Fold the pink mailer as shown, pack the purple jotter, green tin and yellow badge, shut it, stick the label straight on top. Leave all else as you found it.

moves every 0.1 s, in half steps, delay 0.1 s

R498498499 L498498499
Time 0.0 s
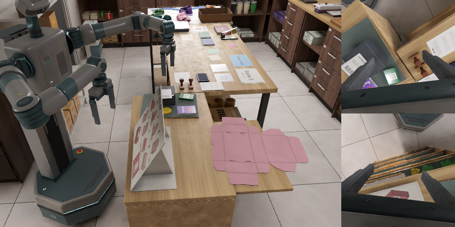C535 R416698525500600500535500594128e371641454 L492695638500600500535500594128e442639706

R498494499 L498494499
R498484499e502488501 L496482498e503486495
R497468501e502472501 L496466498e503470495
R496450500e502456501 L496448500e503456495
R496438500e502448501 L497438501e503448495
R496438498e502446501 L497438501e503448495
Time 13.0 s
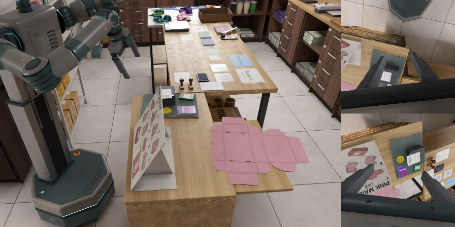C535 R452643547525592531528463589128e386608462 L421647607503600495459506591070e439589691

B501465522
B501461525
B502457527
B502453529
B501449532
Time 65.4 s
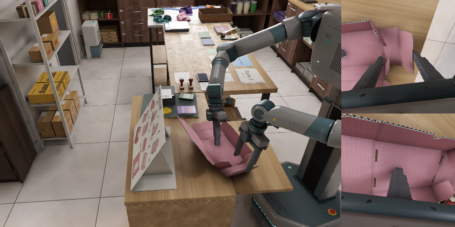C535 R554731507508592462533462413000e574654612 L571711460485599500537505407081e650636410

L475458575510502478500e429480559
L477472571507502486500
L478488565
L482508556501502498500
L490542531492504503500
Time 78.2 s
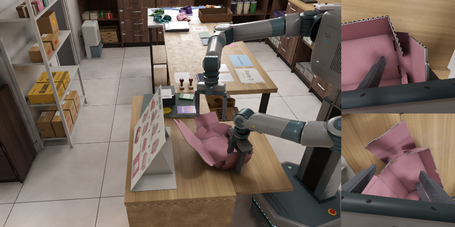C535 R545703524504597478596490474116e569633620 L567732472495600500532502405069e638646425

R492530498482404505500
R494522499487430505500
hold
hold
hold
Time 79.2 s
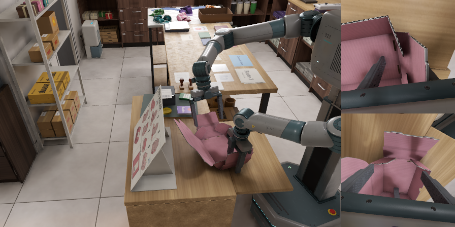C535 R544710524518595473594492534126e570637618 L567732472495600500532502405069e638646425

R537528507503498495500
R531520508497502512500
R522524506493504523500e508506548
R511522501492504521500
R505516498495502511485
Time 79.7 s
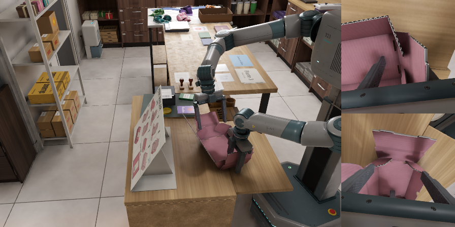C535 R548715525513595472594497534126e571641621 L567732472495600500532502405069e638646425

R503512493
R503512490500500500476
R502514487
R502514487500500500482
R501518489501500498500
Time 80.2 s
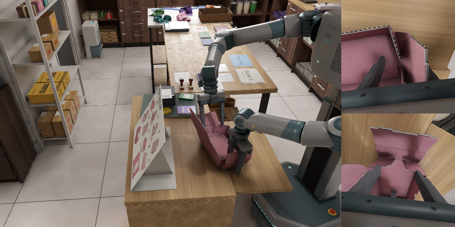C535 R549716523510595470594501533076e571641623 L567732472495600500532502405069e638646425

R500518491501500498486
R498520495
R499516497500500500492 L503522499
R499518497 L503494499
L504462497
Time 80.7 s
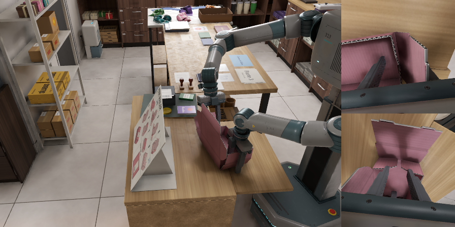C535 R549717522510595470594501533047e571642621 L567732472495600500532502405069e638646425

L506422487
L509386477e502432472
L516374461
L521376452499500502500
L527386440497500505500
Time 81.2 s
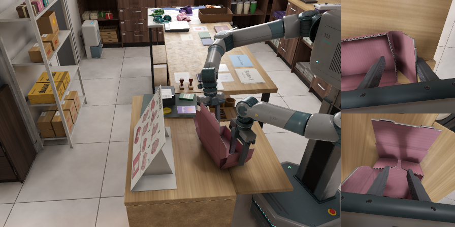C535 R548717522510595470594501533047e571642621 L568715468495600497533499406070e638637421

L531400426498500508500
L538432407497500510500
L538466392497500512483e581476432
L538500383497500512500
L535520386497498512500
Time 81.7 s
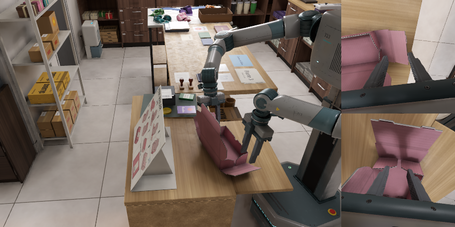C535 R549717522510595470594501533047e571642621 L575699451488599495533499406053e651627408

L526522417
hold
L504504487499500502500
L500500500500500500483
hold
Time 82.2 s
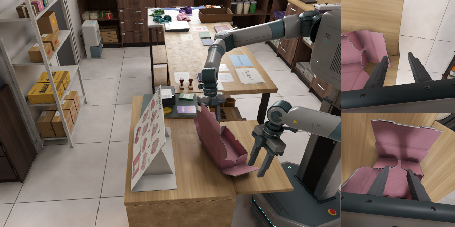C535 R549717522510595470594501533047e571642621 L579702438484598494534500406053e663628400

L500500500500500500500
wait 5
L501498503
L503498504
hold
hold
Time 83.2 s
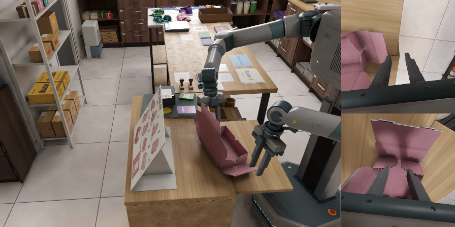C535 R549717522510595470594501533047e571642621 L579702438484598494534500406036e663628400

hold
L505526489
L509552482
L509578480
L505586489e501540507
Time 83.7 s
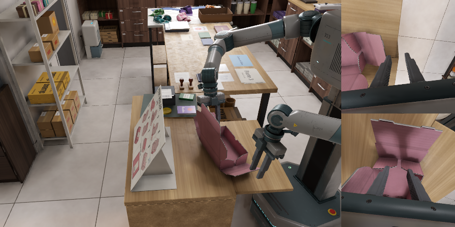C535 R549717522510595470594501533047e571642621 L580707437484598494534500406036e664630400

L501590498e495538511
L498582508
L492550525
L486510542499498502500
L481482558
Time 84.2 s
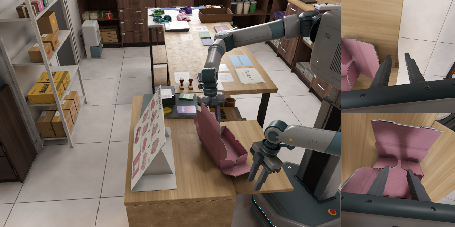C535 R549717522510595470594501533047e571642621 L579722437484598494534500406036e664637401

L479466563
L474456572
L473448576
L472444582
L470444586e439478540
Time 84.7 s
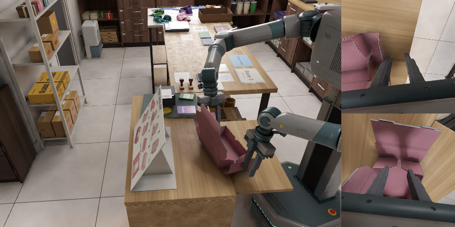C535 R549717522510595470594501533047e571642621 L575715450483598494534500406035e656636406

L469456592e433482548
L467470593502500501500e436492551
L471496584512502503500e460512536
L475518570525502508515e493530514
L482536551531502510500
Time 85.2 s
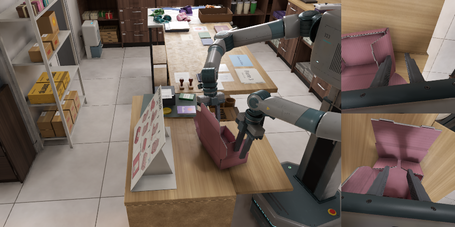C535 R549717522510595470594501533047e571642621 L568708468483598496534503406035e644633414

L485546541528502511520
L488552534514502507500
L492554527500500500493
L496552518483500494500
L497552510471498491493
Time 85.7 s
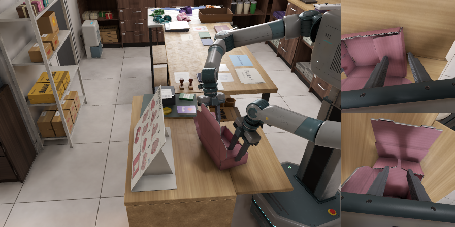C535 R549717521510595470594501533047e571642621 L566718475478597508533515407049e646641415

L502550501473498492500
L502544496481498493496
L505530489
L507516486496500498486
L507504481
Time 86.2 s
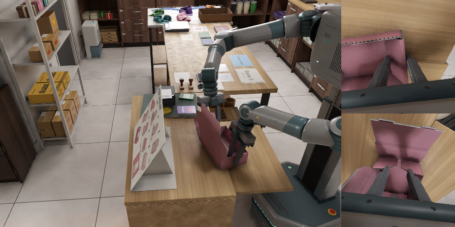C535 R549717522510595469594501533047e571642621 L566726475484598494534500406030e639644423

L506498483500500500490
L506496483498500499486
L505496485
hold
hold
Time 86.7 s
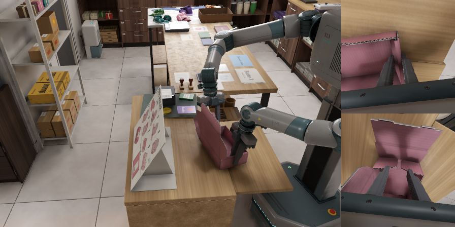C535 R548717522510595469594501533047e571642621 L566726473483598495534501406019e640644421

hold
L503500493496500498491
L503500493496500498491
L503498495496500498493
L502498496496500500494
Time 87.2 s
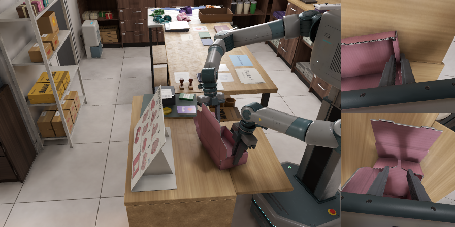C535 R549717522510595470594501533047e571642621 L566726473483598495534501406011e641644421

L503496499498500499495
L503496499498500499495
hold
hold
L501512498
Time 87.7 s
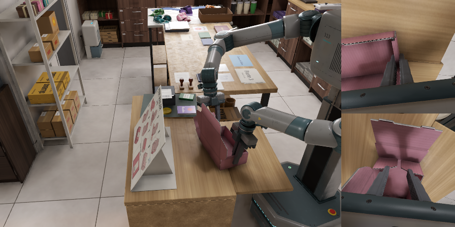C535 R548717522510595470594501533047e571642621 L567726472484598494534500406008e640644421

L501524498e497508505
L501528498
L501532498
L501534498
L501538498
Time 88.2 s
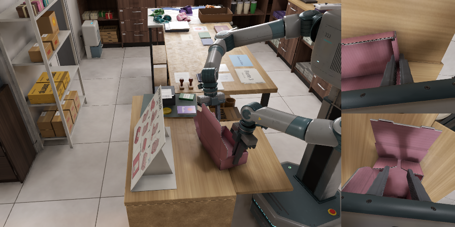C535 R549717522510595470594501533048e571642621 L567726472484598494534500406008e640643421

L501542498
L501544498
L501548498
L501550498
L503546499
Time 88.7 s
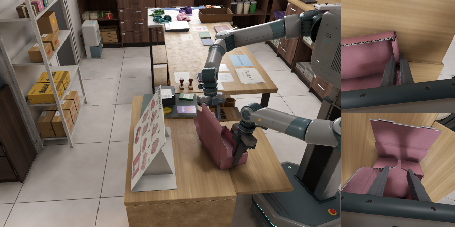C535 R549717522510595470594501533048e571642621 L566727472483598494534500406010e640644422

R502512501 L503544499
hold
hold
hold
hold
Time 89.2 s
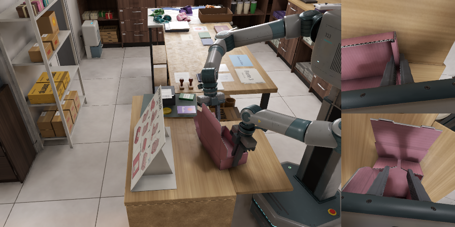C535 R549717522510595470594501533047e571642621 L566729472483598494534500406009e640645422

L506522501501498498505
L506514501501498498515
L504504500
L500480500500500500500
L500448500503500495500
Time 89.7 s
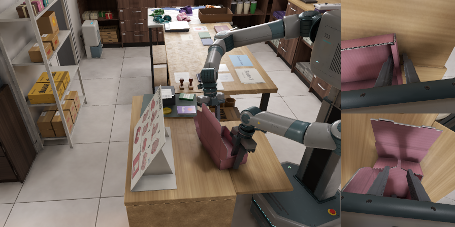C535 R549717522510595470594500533047e571642621 L567731472484598494534500406024e640646422

L502420501504500487500
L501400498e481442498
R504508502 L504406497
R504490502 L506438487
R501468507 L511478477501500498500
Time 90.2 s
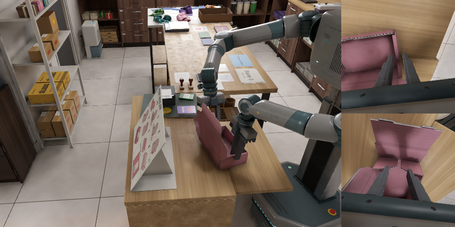C535 R549717522510595470594500533047e571642621 L567715472489599496534500406024e639638421

R494440531 L510516478
R483418558500504500500 L509534486
R481416573503520499500 L506534496
R482428571504542497500e505456560 L504528500
R483446558506566496500e506464552
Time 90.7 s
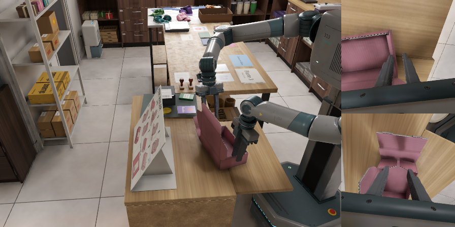C535 R546705530508595470596500528048e571636628 L568716469489599497534501406024e641638418

R482462551507582495500e507470545
R480478550509592495500e507480537
R479490552509596495500e507484532
R479500554509596495500
R479506554509596495495
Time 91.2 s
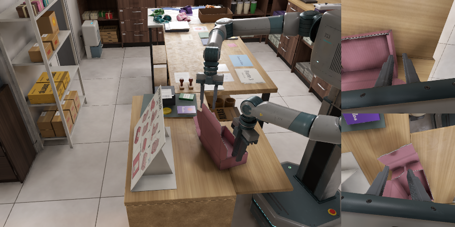C535 R542699542494596474595497470048e573630639 L568716469489599498534501406024e641638418

R479512552509598495500
R478516551509598495496
R478516551509598495500
R479516550509592495496
R485510535506566496500
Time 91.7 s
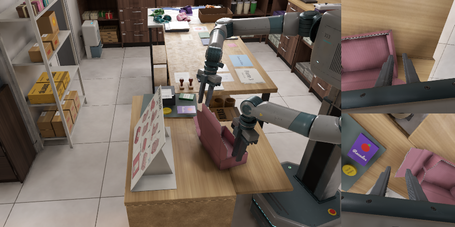C535 R538701553485598488554498416035e574631641 L568716469489599498534501406024e641638418

hold
R497502505503514499500
hold
hold
hold
